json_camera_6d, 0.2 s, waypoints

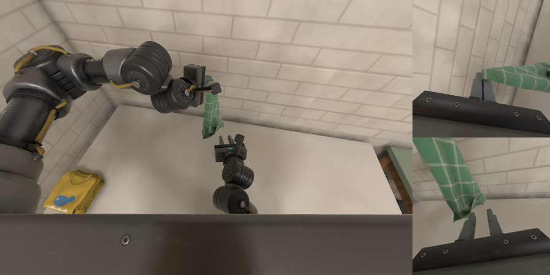R 80 6 645, -8 -52 85, 100 -7 5, 26. L 4 -199 528, 42 -49 76, -9 82 57, 2. Base. Head 0 57. Camera 1572, 0 -54 -84
{"right": {"position": [0.080, 0.006, 0.645], "rotation": [-0.038, -0.853, -0.521, 0.996, -0.073, 0.047], "gripper": 0.026}, "left": {"position": [0.004, -0.199, 0.528], "rotation": [0.902, 0.307, -0.303, -0.086, 0.816, 0.572], "gripper": 0.002}, "base": [0.000, 0.000, 0.000], "head": [0.002, 0.999]}

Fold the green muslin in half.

{"right": {"position": [0.080, 0.006, 0.645], "rotation": [-0.038, -0.853, -0.521, 0.996, -0.073, 0.047], "gripper": 0.026}, "left": {"position": [0.016, -0.210, 0.535], "rotation": [0.911, 0.293, -0.290, -0.077, 0.812, 0.578], "gripper": 0.000}, "base": [0.000, 0.000, 0.000], "head": [0.002, 0.999]}
